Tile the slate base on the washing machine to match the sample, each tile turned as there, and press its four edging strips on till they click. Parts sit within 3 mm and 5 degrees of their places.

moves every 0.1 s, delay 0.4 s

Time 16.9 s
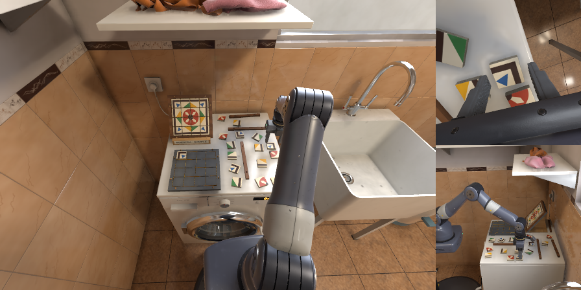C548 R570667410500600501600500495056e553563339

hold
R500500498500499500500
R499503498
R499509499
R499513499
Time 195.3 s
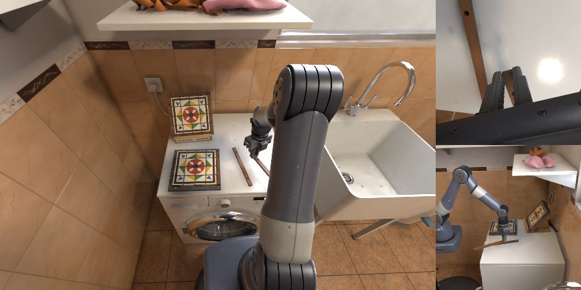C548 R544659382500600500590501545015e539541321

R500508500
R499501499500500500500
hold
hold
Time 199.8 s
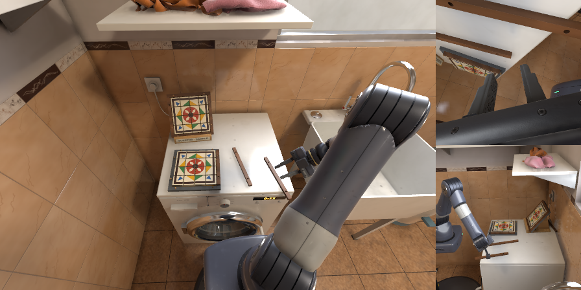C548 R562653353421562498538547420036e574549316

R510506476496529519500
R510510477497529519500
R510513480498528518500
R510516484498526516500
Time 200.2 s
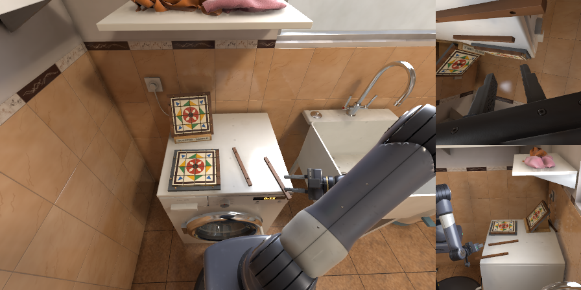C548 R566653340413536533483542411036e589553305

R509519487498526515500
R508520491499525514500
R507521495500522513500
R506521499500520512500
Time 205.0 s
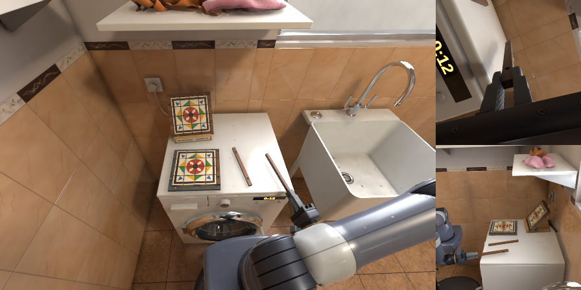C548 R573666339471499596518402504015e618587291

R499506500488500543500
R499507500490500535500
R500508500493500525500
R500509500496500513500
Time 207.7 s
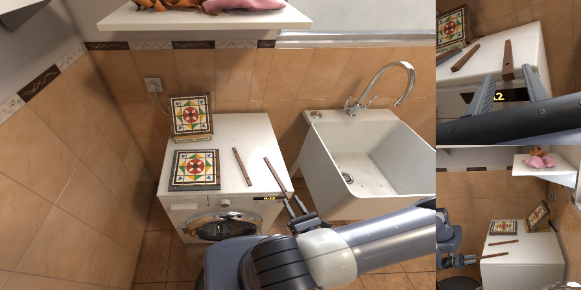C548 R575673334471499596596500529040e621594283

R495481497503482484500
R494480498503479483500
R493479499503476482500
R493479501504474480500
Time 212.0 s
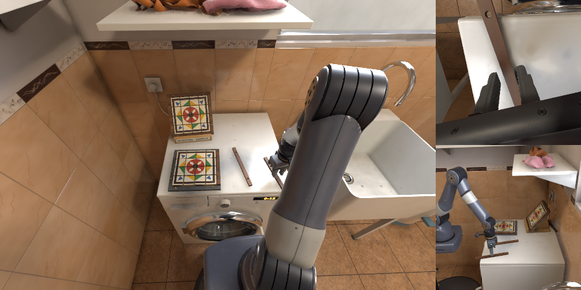C548 R566670361500600499404500471026e551540316

hold
R500500499500500500500
hold
R500498499500500500494
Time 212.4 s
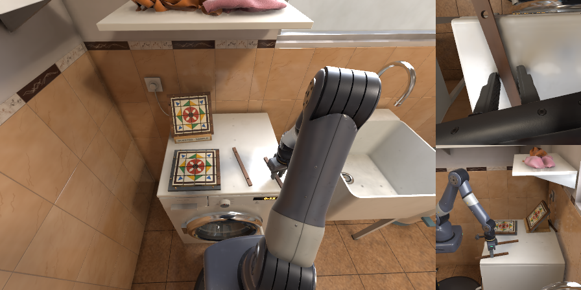C548 R566673361500600499404500471026e552542319

R500490499500500500494
R498481499500499500500
R485473498500494500500
R470471495500488500500
R453480492500481500500
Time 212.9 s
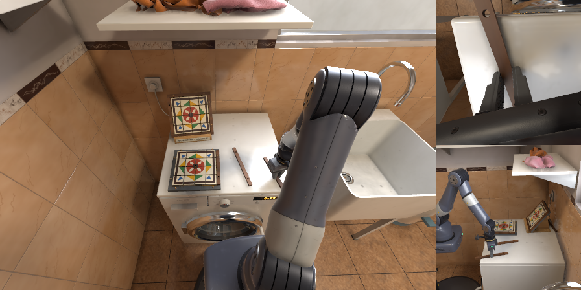C548 R566673361500600500405500470015e552542319

R442493489499477501500
R437499488499475501500
R437500489500474501500
R437500489500474501500
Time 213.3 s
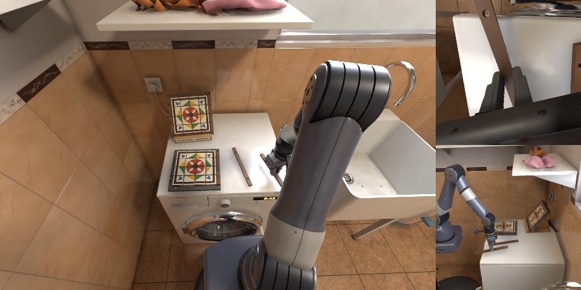C548 R559663360500600500408500462015e546536311

R437500489500474501500
R437500489500474501500
R436500489500474501500
R438500489500474501500
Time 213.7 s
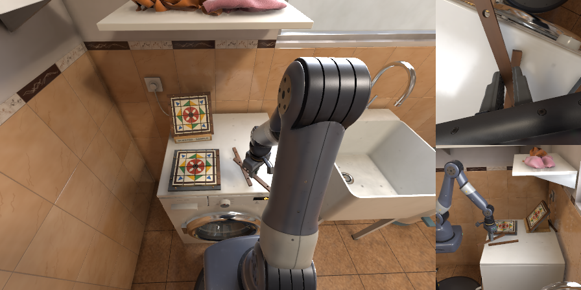C548 R533661355501600500428500431015e534532307

R437500489500474501500
R438500489499475501500
R442501490499476501500
R460506493500484501500
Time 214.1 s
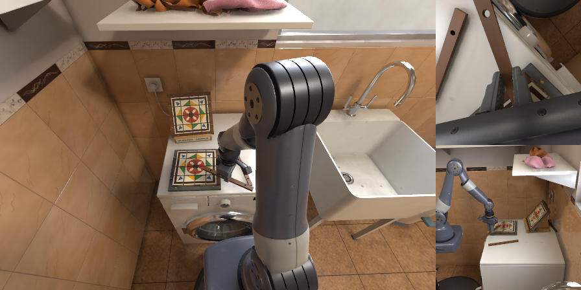C548 R506661351501600500459500409015e521532305

R479510497500492501500
R492508499500496501500
R498503500
hold
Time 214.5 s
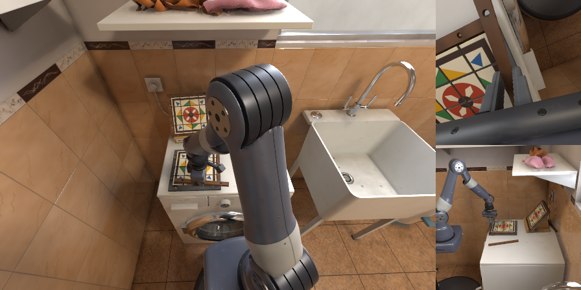C548 R479661346501600500496500400015e508535304

hold
hold
hold
hold
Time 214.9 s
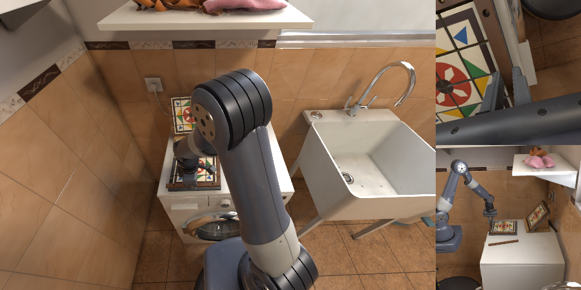C548 R473664345500600500504500400015e504537305

R502499500
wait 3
R500503499
R500506499
R501506499
R501505500
R501503500
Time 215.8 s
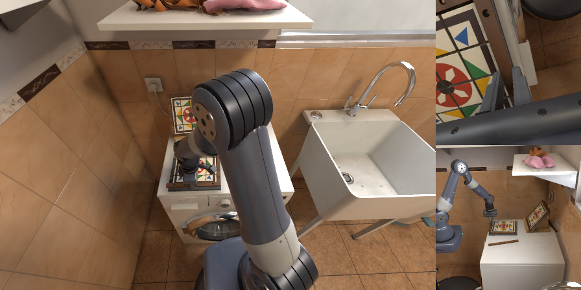C548 R474664345500600500504500400015e505537305

R501502499500500500510
R501501499500500500508
hold
hold
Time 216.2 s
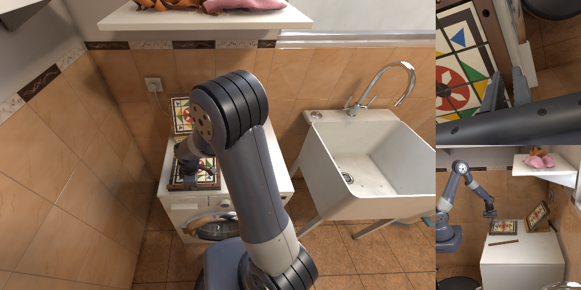C548 R473667345500600500504500400015e503538307

hold
hold
hold
hold
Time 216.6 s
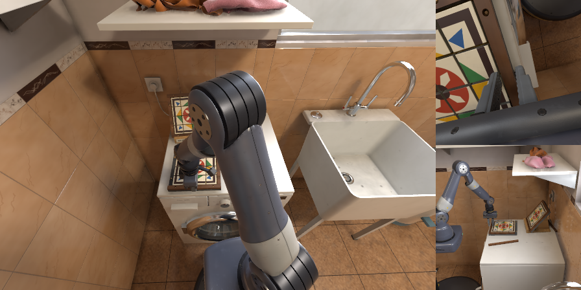C548 R474667345500600500504500400023e503539307

R501498500
R501494500
R501491500
R501493499
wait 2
R501500500500500500477
hold
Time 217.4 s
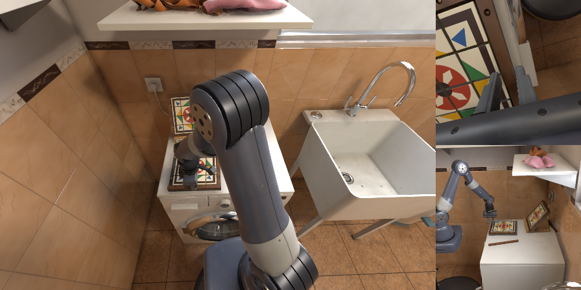C548 R474665345500600500504500400023e504538306

hold
hold
hold
hold
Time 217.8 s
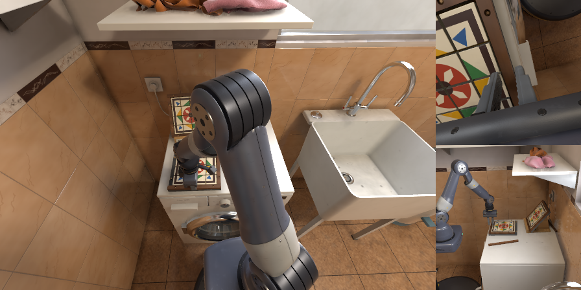C548 R474665345500600500504500400017e504537306

R501502499
R500505499
R500507500
R501507500
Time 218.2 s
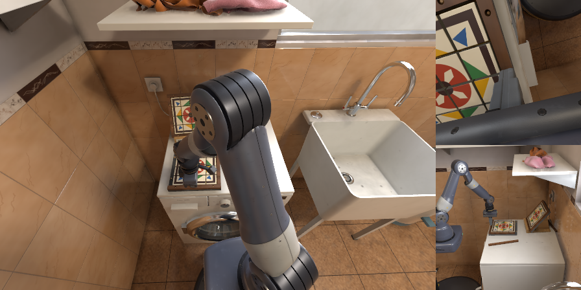C548 R474665345500600500504500400000e504537306

R502507500
R502509500
R501512500
R501514500500500500500
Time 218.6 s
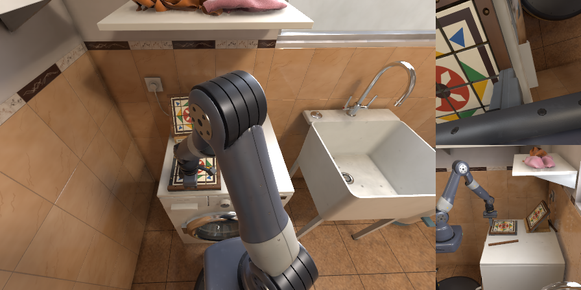C548 R473667345500600500504500400000e503538307

R501514500
hold
hold
R501510500
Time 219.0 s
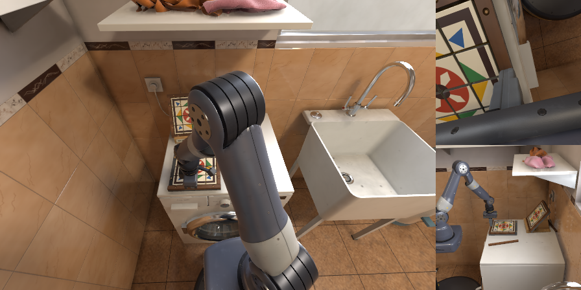C548 R473668345500600500504500400000e502539308

R501505500
R501500500
R500496500
R495492500
R489491499500500500524
R481495499
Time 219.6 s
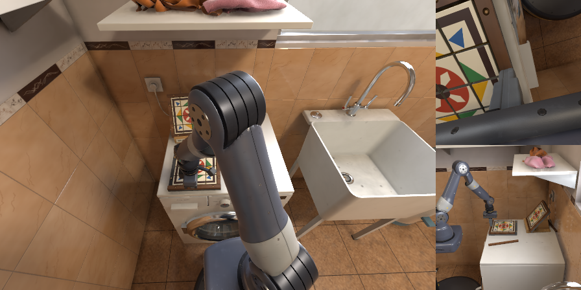C548 R473667345500600500504500400000e503539307

R473498498
R470500498
R470500499
R470500499
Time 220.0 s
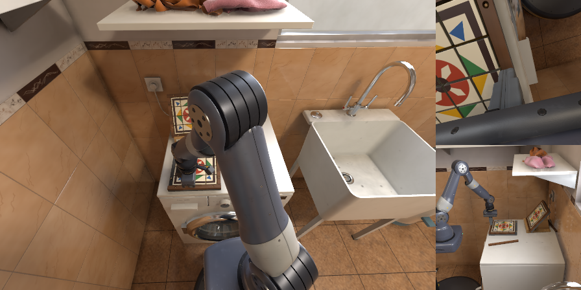C548 R471665345500600500504500400003e503538306

R470500499
R475501499
R482501499
R491501499
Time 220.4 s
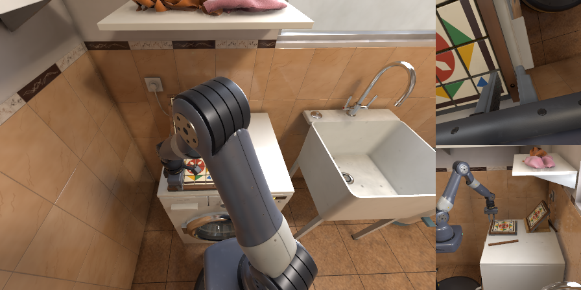C548 R458665344501600500504500400024e496541306

hold
R501503500
R501506500
R501507499
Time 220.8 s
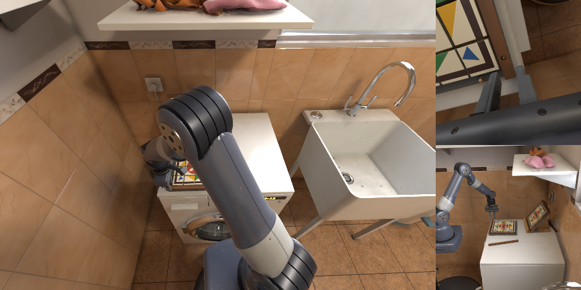C548 R447665344501600500504500400024e491544306

R501505499
R501503500
R501501500
hold
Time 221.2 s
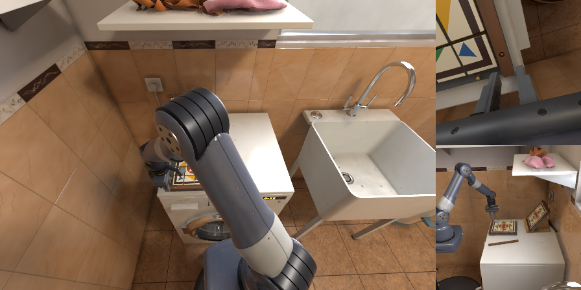C548 R446667344500600500504500400024e489545306

R501500499500500501486
hold
R501499500
hold
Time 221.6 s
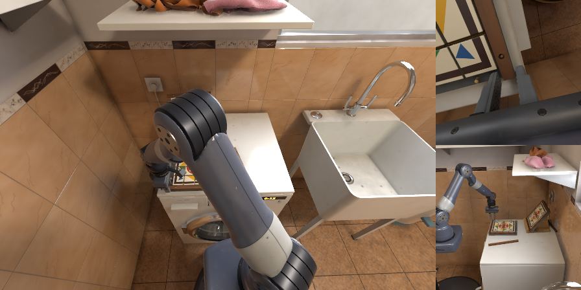C548 R446669344500600500504500400024e489546307

hold
R501499499500500500494
hold
hold
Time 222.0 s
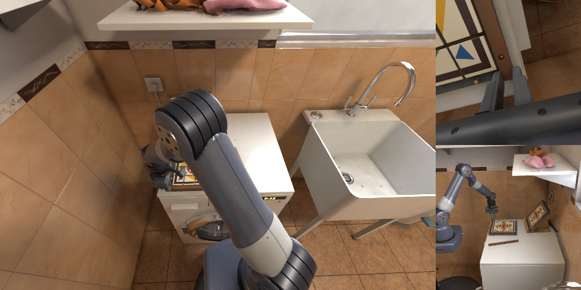C548 R446669344500600500504500400015e489546307

R501498499
R501497499
R501496499
hold
hold
R501498499
R501499499500500500510
R501499499500500500509
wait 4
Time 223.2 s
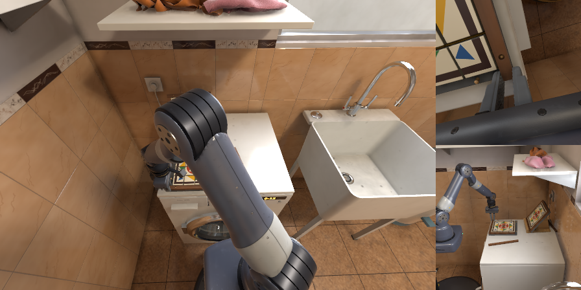C548 R446669344500600500504500400019e489546307

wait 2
R501499500
R501496500
R501493500
R501492500
R501492500
R503488502
R506484508500501502476
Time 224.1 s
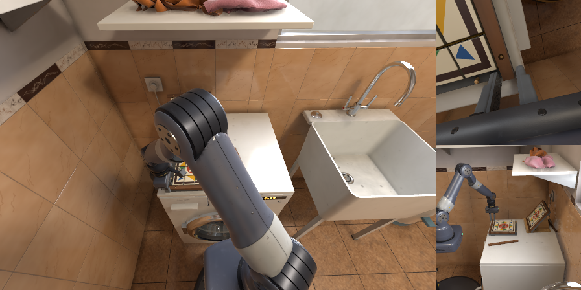C548 R446668344500600500504500400024e489546307

R516486525501503508500
R526491542501505513500
R531493551501505515500
R533493554502505516500
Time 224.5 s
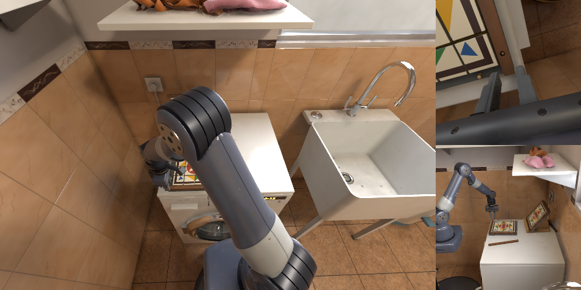C548 R447664344500600500504500400024e491544305

R533493553503506516500
R533492553503506516500
R533492554503506516500
R533492554503506516500
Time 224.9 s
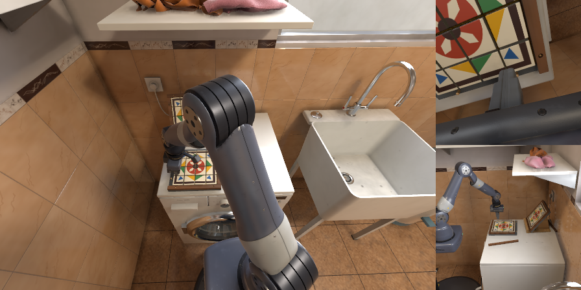C548 R456660360483599501498501400000e502542311

R533492553503506515500
R533491554504506515500
R533491554504506516500
R534491554505507516500
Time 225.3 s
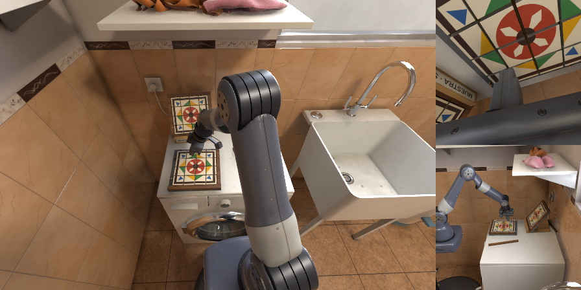C548 R470657384460591507489502401000e514545322

R534491555505507516500
R533491555505507515500
R530493557505506515500
R523496557506506515500
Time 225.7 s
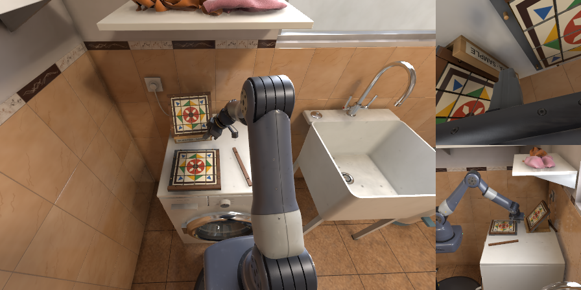C548 R484653407441579515480503402000e527553333

R505507554505506513500
R486517549504505510500
R470530535
R467537520501502502500
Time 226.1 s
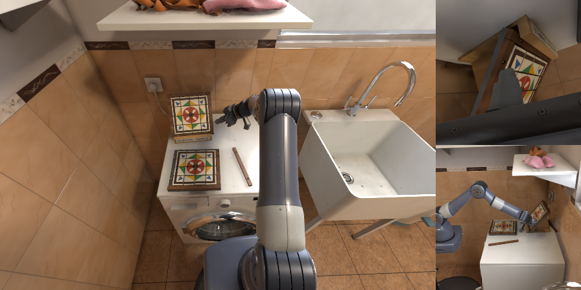C548 R497650432426563526470504405000e538568345

R476534509
R489525503
R496513500
hold
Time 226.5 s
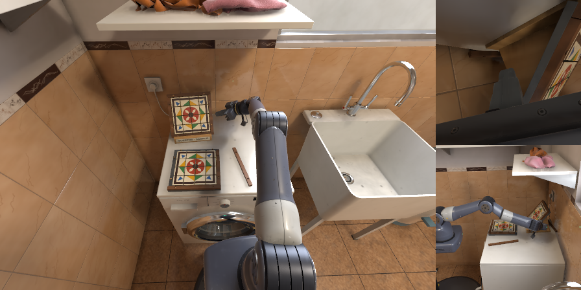C548 R494657452420550533464504407000e538594354

hold
hold
hold
hold
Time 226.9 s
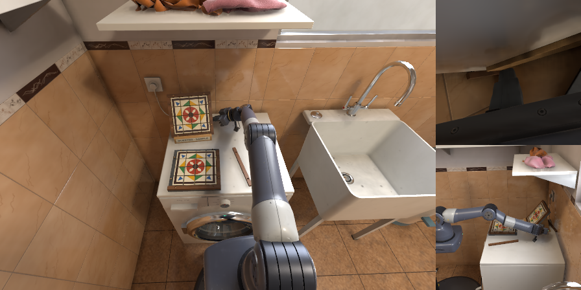C548 R488668455420549534463504407000e535606356

R500499498
R499498498
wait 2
R501500499
hold
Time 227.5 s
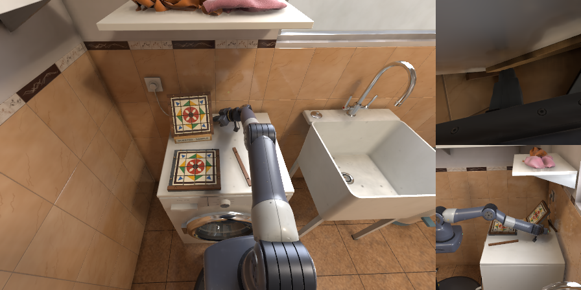C548 R487668455420550534463504407000e535605357

R501501499
R502504499500500502500
R502507499500500503500
R500507499
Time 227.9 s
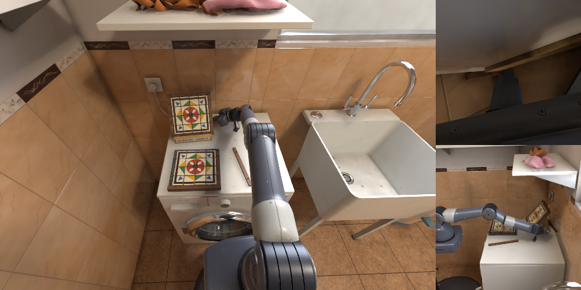C548 R487668454420550534463504407000e535605356

R496505499500500502500
R493503498
R493501498
R490501497
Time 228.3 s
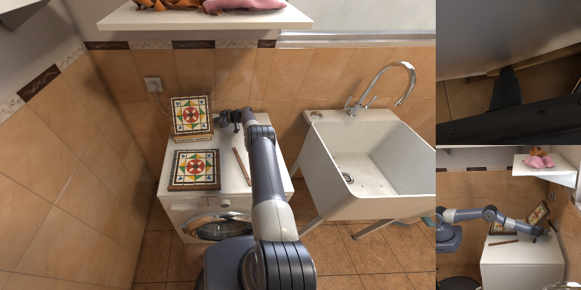C548 R488670454419548534463503407000e535608357

R488501497500500500500
R486501496
R488501496
R488501496
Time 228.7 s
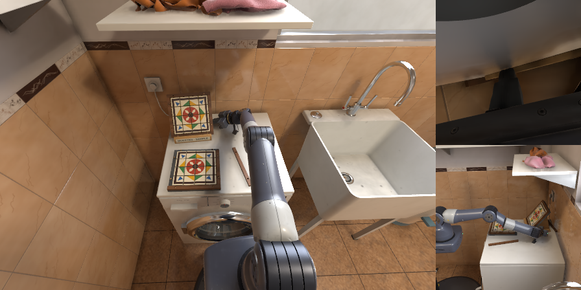C548 R486671454418546535462502407000e534609357

R488501495
R488501495
R488501495
R488501496
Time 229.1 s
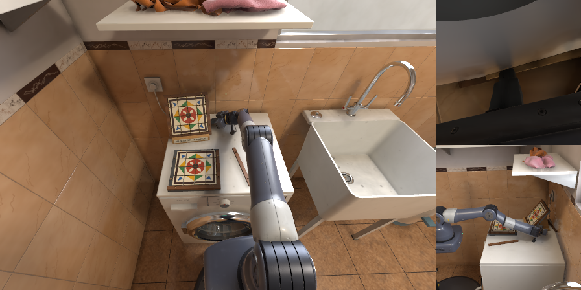C548 R483671454419546535462503408000e533608357

R488501496
R489501495
hold
R497501497
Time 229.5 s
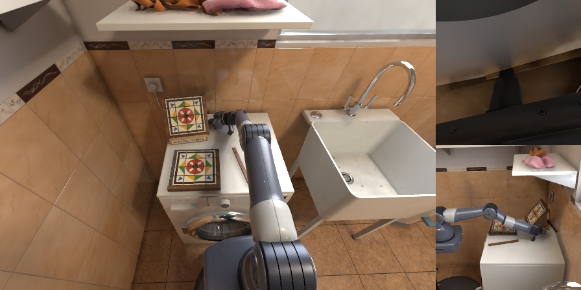C548 R479671453419546535462503408000e531606357

R502501498
R505501499
R506501499
R506501499
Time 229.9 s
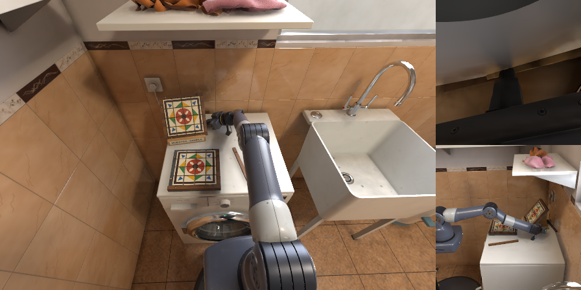C548 R477671452419546535462503408000e529605356

hold
hold
hold
R506498499
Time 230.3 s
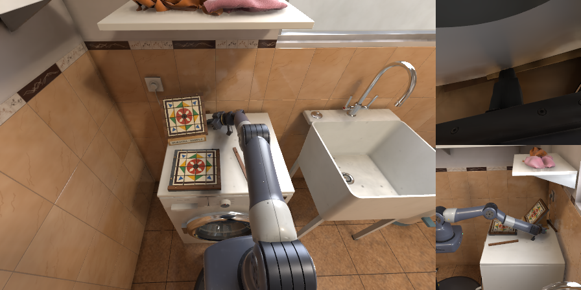C548 R478671452418546534462502407000e530606357

R510496499501500498500
R512494499508497495500
R511492499515493491500
R513492499521490487500
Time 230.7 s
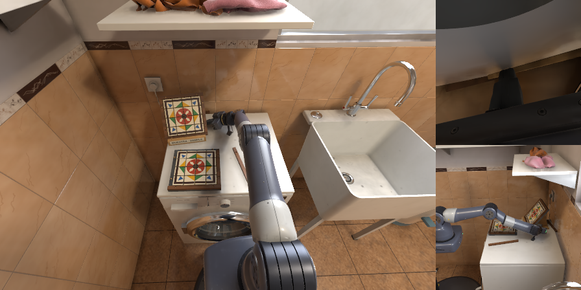C548 R478671452418546534463502407000e530606357

R514491499525487484500
R515492499528485482500
R515491500529484480500
R516491500530484478500
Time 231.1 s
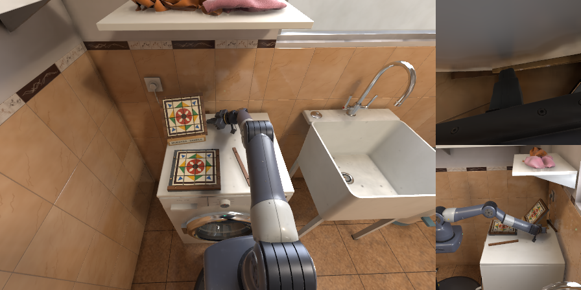C548 R483669452420548536470520407000e532602356

R517490500531483476500
R518490501531481474500
R519490502530480473500
R519491503529479472500
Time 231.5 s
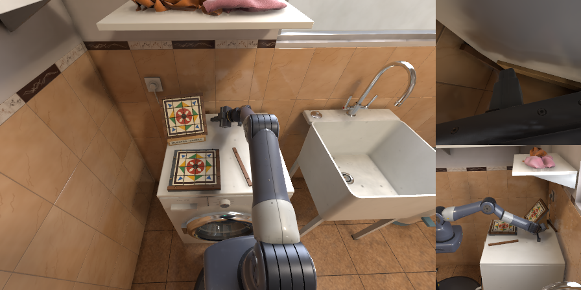C548 R489666453426553541501562421000e534594355

R519490504529478471500
R519490506529477470500
R518492509529477470500
R512496514528476470500
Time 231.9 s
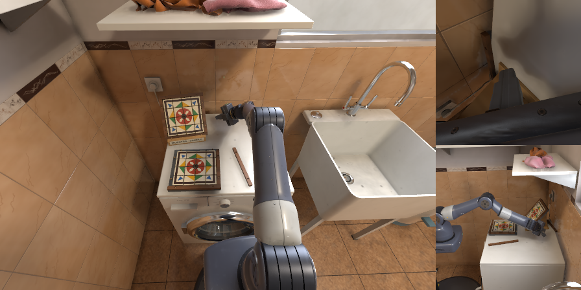C548 R497662454435559547546581463000e535586353

R505499518527476469500
R498504518526477469500
R493506517525477469500
R491507515524477469500
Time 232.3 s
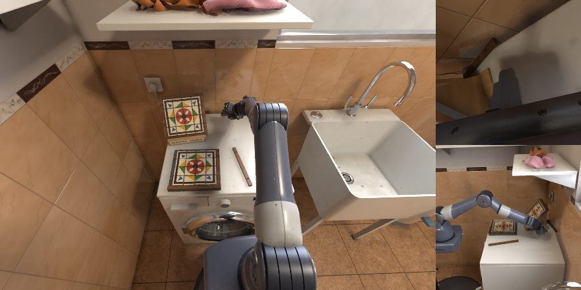C548 R505659458445563554581556517000e536581351

R491507514523478470500
R490507513522478470500
R491507512522479470500
R490506511521480470500
